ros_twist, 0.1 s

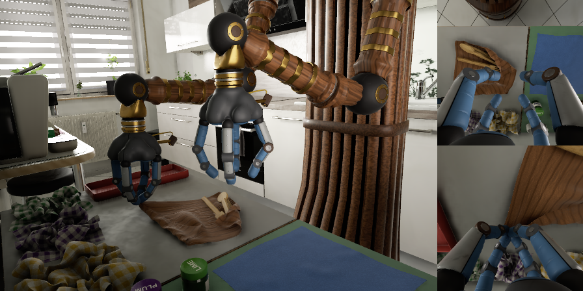R 746 -99 804, 5 0 -100, 71 70 4, 7, tips 0 -14 177, 7 -1 174, 0 13 175, -10 1 175. L 614 141 903, 0 0 -100, -70 71 0, 64, tips 0 42 179, 42 0 179, 0 -42 179, -42 0 179. Base. Camera 1007 630 1100, -58 -79 -22, -80 60 -5

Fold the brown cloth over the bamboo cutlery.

right_twist: {linear: {x: 0.028, y: -0.047, z: 0.032}, angular: {x: -0.02, y: -0.14, z: 0.00}}
right_gripper: {position: 0.000}
right_thumb: {thumb_x: 0.000, thumb_y: 0.000, thumb_z: 0.000}
right_index: {index_x: 0.000, index_y: 0.000, index_z: 0.000}
right_middle: {middle_x: 0.000, middle_y: 0.000, middle_z: 0.000}
right_ring: {ring_x: 0.000, ring_y: 0.000, ring_z: 0.000}
left_twist: {linear: {x: 0.000, y: 0.000, z: 0.000}, angular: {x: 0.00, y: 0.00, z: 0.00}}
left_gripper: {position: 0.065}
left_thumb: {thumb_x: 0.000, thumb_y: 0.000, thumb_z: 0.000}
left_index: {index_x: 0.000, index_y: 0.000, index_z: 0.000}
left_middle: {middle_x: 0.000, middle_y: 0.000, middle_z: 0.000}
left_ring: {ring_x: 0.000, ring_y: 0.000, ring_z: 0.000}
cmd_vel: {linear: {x: 0.000, y: 0.000}, angular: {z: 0.00}}
